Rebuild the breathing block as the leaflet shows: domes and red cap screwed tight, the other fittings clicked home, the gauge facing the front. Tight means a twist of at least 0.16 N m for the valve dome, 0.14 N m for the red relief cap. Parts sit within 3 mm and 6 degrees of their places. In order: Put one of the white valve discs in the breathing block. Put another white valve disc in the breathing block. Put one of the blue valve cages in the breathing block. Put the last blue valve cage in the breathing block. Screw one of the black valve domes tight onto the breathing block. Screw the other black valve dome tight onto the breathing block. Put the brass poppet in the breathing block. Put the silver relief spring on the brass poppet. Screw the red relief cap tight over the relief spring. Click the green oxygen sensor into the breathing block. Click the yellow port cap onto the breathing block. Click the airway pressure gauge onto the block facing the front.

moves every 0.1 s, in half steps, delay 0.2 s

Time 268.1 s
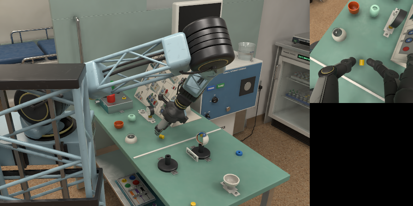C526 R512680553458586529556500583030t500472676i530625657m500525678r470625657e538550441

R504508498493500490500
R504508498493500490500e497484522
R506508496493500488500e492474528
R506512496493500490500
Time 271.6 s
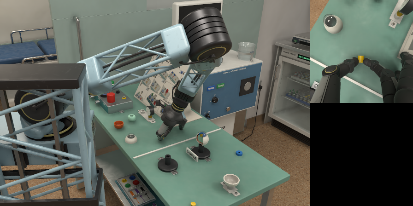C526 R514687552468592522556500583011t500480675i530612667m500515678r470613666e538546451

R498466500497500490500
R496460500491502479500i500499501r500498501
R494464502484502469500t500504499i500498501e439386589
R494470504480502461500i500497502m500495498r500498501e428388608
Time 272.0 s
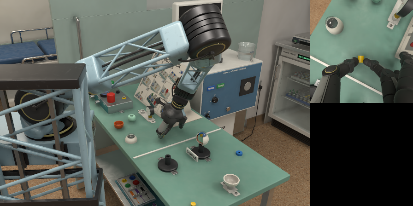C526 R514684552470593522557499582011t500480675i530611668m500515678r470611668e536542451

R494476504479502455500r500498502e425406614
R492476504477502453500i500497502r500497502e434428608
R490478503475502452500e448458599
R492482506475504452500e469486588
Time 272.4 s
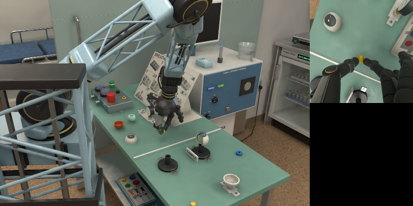C526 R514678552495599511557494582011t500481675i530609669m500515678r470609669e523521470

R490486507475504450500e489518588
R485488509473502448500e503542594
R483492511471502448500e512566605
R483504511471502450500e517590615
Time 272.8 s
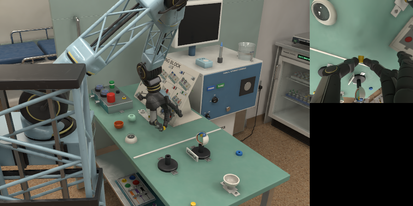C526 R513674553527596495557489582011t500481675i530606671m500515678r470606671e516517487

R485518509473504450500e519612621
R486528507475502454500e507616623
R486534505476502461500e487600617
R488532503482502471500e474570599
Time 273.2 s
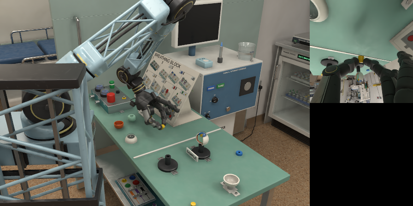C526 R511673555556580479554485583011t500481675i530606671m500515678r470606671e519532507

R490530499489500483500e472538569
R496522500e482516537
R498514498e491506516
hold
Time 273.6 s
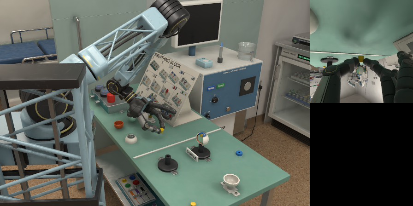C526 R509679555571564469551484584011t500481675i530606671m500515678r470606671e515546526

hold
hold
hold
hold
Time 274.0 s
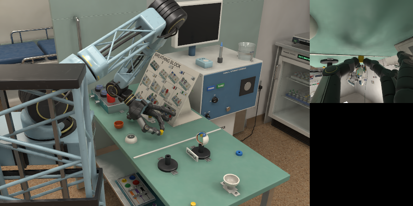C526 R509681555571563469551484585011t500481675i530606671m500515678r470606671e514547528

hold
R500506500
R502510500500502500500
R504516500
R504518500
R504520500
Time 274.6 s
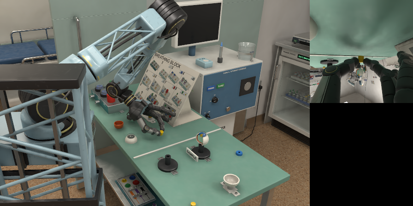C526 R509682555571563469551484584011t500481675i530606671m500515678r470606671e514548528

R502518500
R500514500
R498510500
R498506500
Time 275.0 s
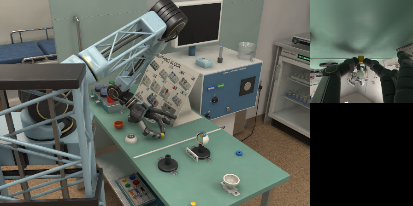C526 R509686555571563468552484584011t500481675i530606671m500515678r470606671e515551530

R500506500
hold
hold
hold
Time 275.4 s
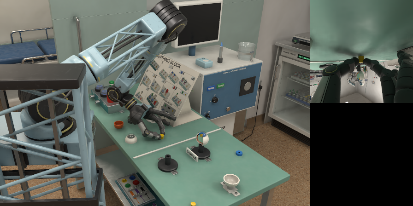C526 R509687555571563469552484584011t500481675i530606671m500515678r470606671e515552531

R500500500
hold
hold
hold
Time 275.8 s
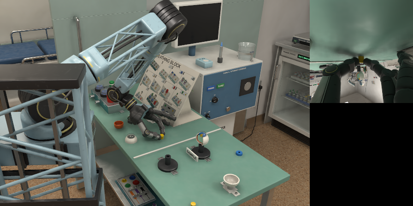C526 R509687556571563469552484584011t500481675i530606671m500515678r470606671e515552531

R500500500
hold
hold
hold
R500500500
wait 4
Rt500502499m500497499
R502502498t500501500m500499500
Rt500499500m500501500
hold
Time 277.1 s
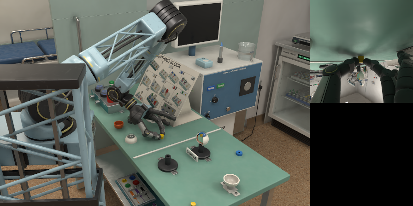C526 R509687556571563469552484584011t500481675i530606671m500515678r470606671e515552531

Rt500498500m500501500
Rt500498500m500501500
Rt500494500m500505500
Rt500492500i500509494m500508500r500509494
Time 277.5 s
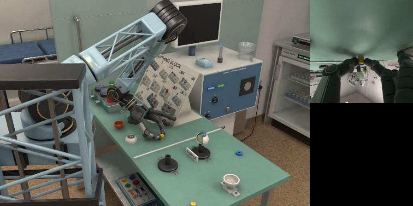C526 R509687555571563469552484584013t500480675i530606671m500517678r470606671e515552531

Rt500494500i500513491r500514491
Rt500495501i500515489m500505500r500515489
Ri500510492r500511492
Rt500497501i500506495r500506495
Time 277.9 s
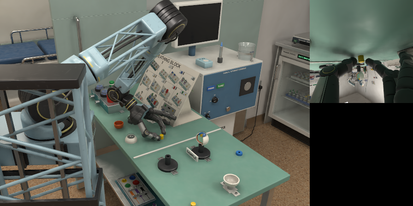C526 R509687555571563469552484584026t500475675i530613666m500523678r470613666e515552531

Rt500497501i500504497r500504497
hold
R500500498t500497501i500501499r500501499
hold
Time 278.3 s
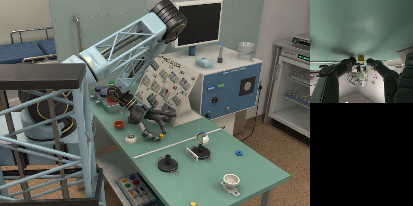C526 R509687555571563469552484584029t500473676i530624658m500525678r470624658e515552531

R500500500t500497501i500502498
Rr500502498
R500500500
Rt500497500
hold
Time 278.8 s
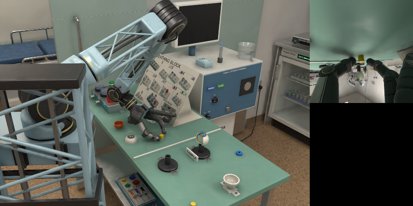C526 R509687555571563469552484584031t500471676i530622659m500525678r470623659e515552531

Rt500498500r500503497
R498494500
R496488500
R494478504t500501500
R490472503
R488464505t500502500
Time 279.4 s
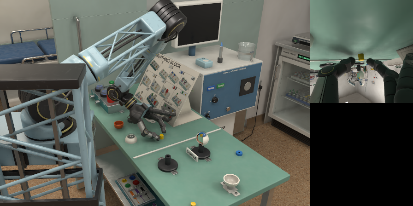C526 R509686555571563469552484584032t500470676i530622659m500525678r470622659e514551530

R488460505e492472492
R490462507
R490470505
R492478502
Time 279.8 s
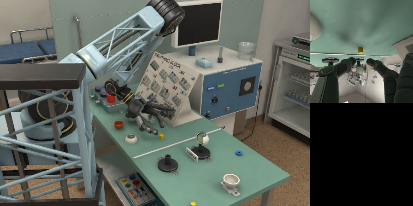C526 R506678556571563469552484584030t500472676i530622659m500525678r470622659e513545529

R494486502
hold
R500498500
hold
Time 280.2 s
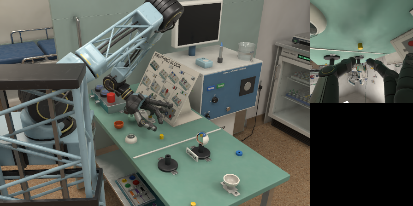C526 R505674557571563469552484584030t500472676i530622659m500525678r470622659e511542528

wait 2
R498492498
R494484494
R489470487
R485458483e493466480
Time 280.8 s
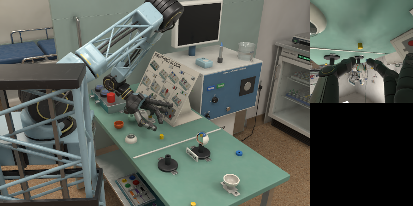C526 R505674557571563469552484584030t500472676i530622659m500525678r470622659e511541528

R481440477e490452469
R478430473e484440465
R474422470e476432463
R474426470e474434462
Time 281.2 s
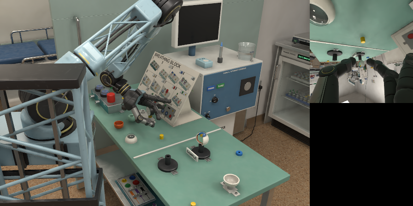C526 R502666554571564469552484584030t500472676i530622659m500525678r470622659e510534524

R479442475e478448469
R485460483e483464479
R492476492e491480487
R496486496
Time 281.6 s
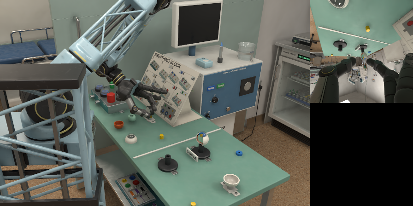C526 R497652548571564470551483584030t500472676i530622659m500525678r470622659e505521516

R498494498
hold
hold
hold
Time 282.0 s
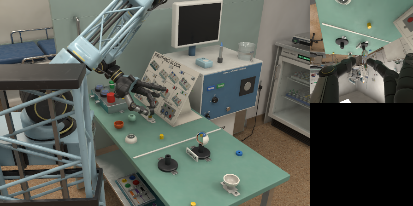C526 R496648546571563469552484584030t500472676i530622659m500525678r470622659e503518515

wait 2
R500502502502500500500
R498504504504498502500
R498508506504498502500e494492500
R495508510506498504500e488488501
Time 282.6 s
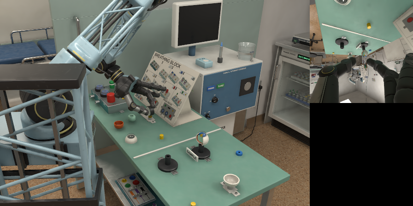C526 R496648547571564469552483584030t500472676i530623659m500525678r470622659e503518515

R495510514506496504500e486486503
R493512516508496506500e486486499
R493516516510494507500e486486499
R491516522512494509500e484482499
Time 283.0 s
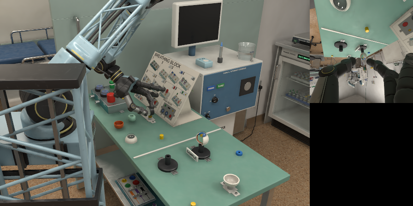C526 R495650549570567473550482585030t500472676i530622659m500525678r470622659e502516515

R489516523514492509500e480480499
R487518525513492511500e478478497
R484518527513492513500e476476497
R482516529515492515500e472476496
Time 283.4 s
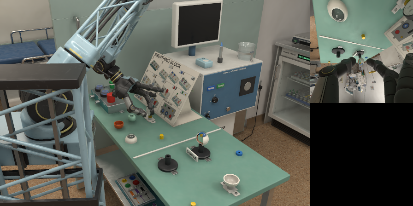C526 R493654554567572482547478585030t500472676i530622659m500525678r470622659e498513515

R480516531515490515500e472472494
R476516531515488515500e470474494
R474516533515488517500e470472494
R472514534517488517500e468470492
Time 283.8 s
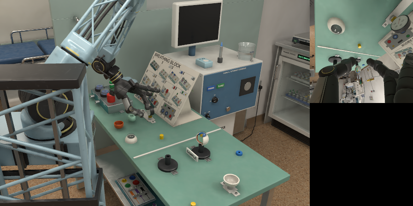C526 R489658560560579493544474586030t500472676i530622659m500525678r470622659e493509515

R470512534517486519500e467470490
R468508534517486519500e467470488
R468506532515486521500e467470486
R472506530515484521500e469470484
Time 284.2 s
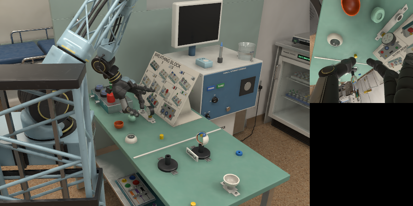C526 R483661567551586506540470587030t500472676i530622659m500525678r470622659e487504515

R478504527515484521500e471472482
R483502523515486521500e473472480
R487498521513486521500e475474479
R491496518513484523500e477474477
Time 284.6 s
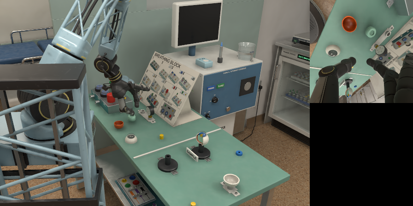C526 R478662573537591520535467588030t500472676i530622659m500525678r470622659e480498513

R491494512511484523500e477474477
R492492504509484521500e477476479
R496488502507482518500e477478479
R504484498505480516500e479480479
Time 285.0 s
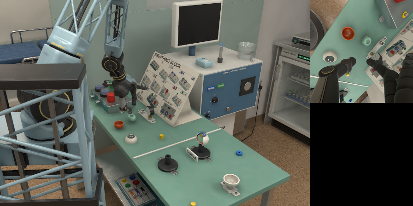C526 R475662576521593529531465588030t500472676i530622659m500525678r470622659e475493509

R514484497503478514500e481482481
R522486493501478510500e485486485
R529488490500480506500e487490489
R533488484498480502500e489490489
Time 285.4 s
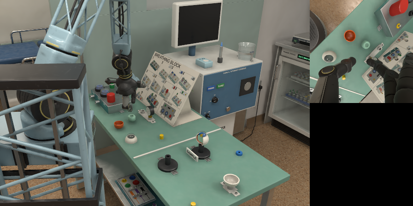C526 R476659576507594534521465591030t500472676i530623659m500525678r470622659e470489505

R535490478496482500500e488492491
R536490474492482500500e486492491
R536492470490484499500e486492493
R538490464488484499500e486492493
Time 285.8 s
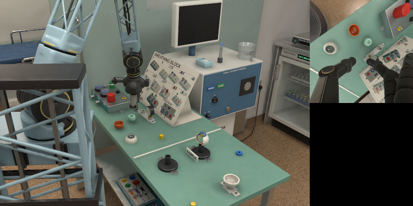C526 R482656573501594533509467594030t500472676i530622659m500525678r470622659e468487502

R536488460488484499500
R534490458488486499500
R534490458488488497500
R532492458486490497500e490494495
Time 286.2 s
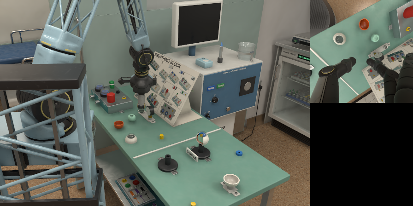C526 R489654565498597526498474597030t500472676i530622659m500525678r470622659e466485500

R530490458486490497500e492494496
R530490458486492497500
R528490462488494497500
R526492465488494497500
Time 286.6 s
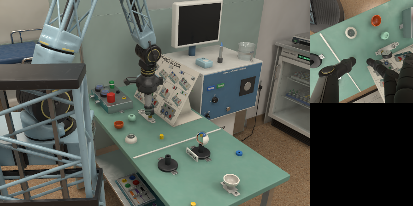C526 R496653557498598517490482598030t500472676i530622659m500525678r470622659e465484499

R524492467490494499500
R522492469490496499500
R518494473492496498500e498498494
R513494481492496498500
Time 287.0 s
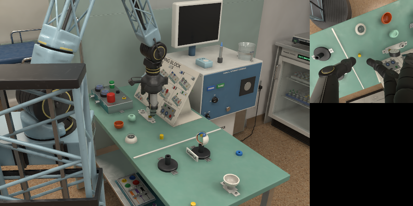C526 R501651550498599510486490598030t500472676i530622659m500525678r470622659e463483498

R511496487
R507496490
R502498494498500500500
hold
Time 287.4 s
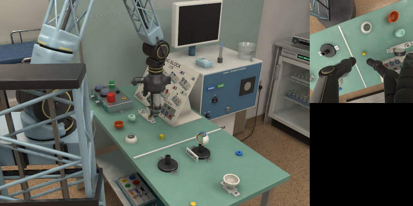C526 R504650546499600506484494599030t500472676i530622659m500525678r470622659e462483497

hold
hold
hold
R502510502t500497500m500503500
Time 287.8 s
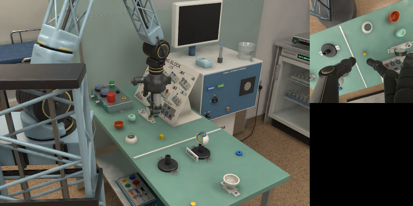C526 R504650545499600505484494599030t500472676i530622659m500525678r470622659e462483497

R506524506
R511542513t500498500
R515558517t500499500m500501500
R521578523
R522592527
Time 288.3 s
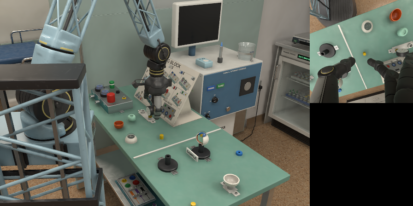C526 R505654546499600505484495599035t500470676i530623659m500528678r470622659e466485501

R523588525
R519570521
R511546513
R506530508
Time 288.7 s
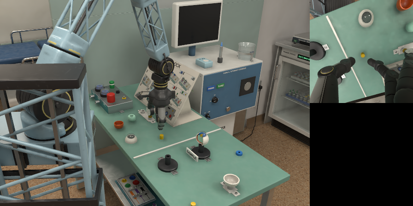C526 R509671551498600505484495599035t500470676i530623659m500528678r470622659e478497512

R504516506
R502506502500500498500
hold
hold
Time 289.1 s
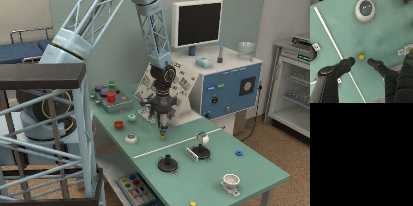C526 R511678554499600505484495599035t500470676i530623659m500528678r470622659e483502517

R500500500
hold
hold
hold
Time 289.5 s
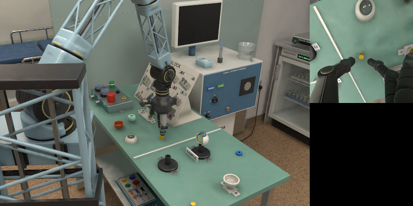C526 R511678554499600505484495599035t500470676i530623659m500528678r470622659e482502517

R502504500
R502510500
R502518502
R502522502
R500526500
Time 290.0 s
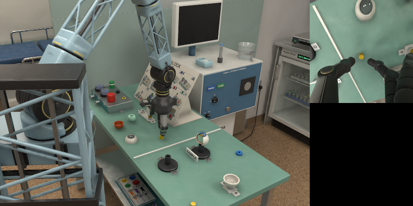C526 R512679554499600505484495599035t500470676i530623659m500528678r470622659e483503518

R500526498
R500522498
R500518500
R498512500
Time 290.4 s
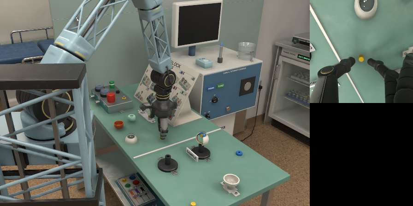C526 R512684554499600505484495599035t500470676i530623659m500528678r470622659e486507520

R498508500
hold
hold
hold
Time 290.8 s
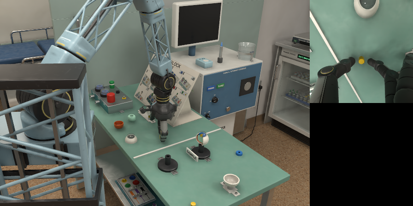C526 R512687554499600505484495599035t500470676i530623659m500528678r470622659e487509521

Rt500504500i500502498m500496500r500502498
Rt500507500m500493500
Rt500511500m500490500
Rt500511500m500489500r500503497
Rt500504499m500495499r500503497
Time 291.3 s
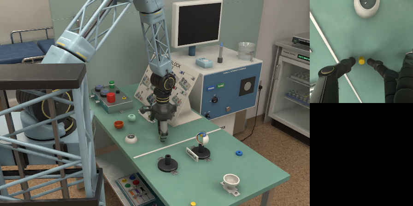C526 R512687554499600505484495599030t500472676i530622659m500525678r470622660e487509521

Rt500501500m500499500
Rt500504498i500502498m500494497r500503497
Rt500510497i500499501m500486495r500499500
Rt500514494i500495504m500479491r500496503
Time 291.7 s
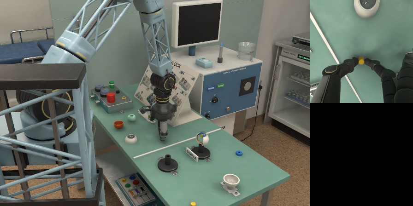C526 R512687554499600505484495599016t500479676i530622660m500518678r470621661e487509521

Rt500513495i500492506r500493505
Ri500491507m500481492r500495504
Ri500492506r500497502
Ri500492505r500499500
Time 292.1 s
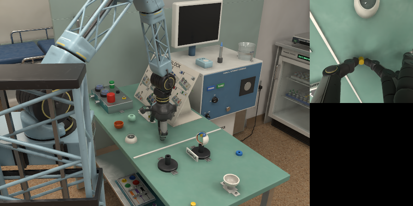C526 R512687554499600505484495599012t500481675i530617664m500517677r470613667e487509521

Ri500496503r500499501
Ri500497502r500496502
R500498500i500496502r500494504
R500488500i500499501r500496502
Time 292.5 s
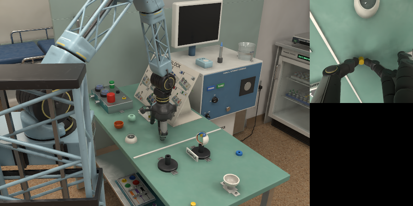C526 R512687554499600505484495599012t500481675i530607670m500517677r470609670e487509521

R500476502i500499500r500496502
R495460510500498500500i500498501r500498501
R489446521i500498501r500496502
R480434541500496500500i500496502r500496502
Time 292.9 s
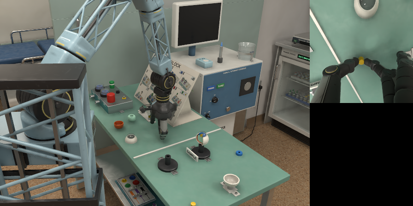C526 R512685554499600505484495599012t500481675i530606671m500517677r470603673e486507520

R470426562500492500500
R455428586500490500500
R444438601500488500500i500497501r500498501
R434456610500486500500
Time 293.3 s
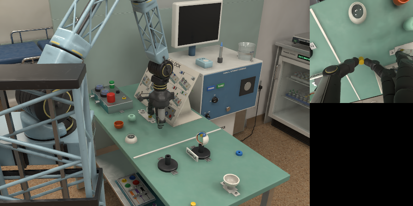C526 R508673561499600505481495598012t500481675i530602673m500517677r470599675e476499518

R429472614500484500500i500497501r500498501
R425488614500484500500i500496502
R423496614500484500500
R421502614500484500500
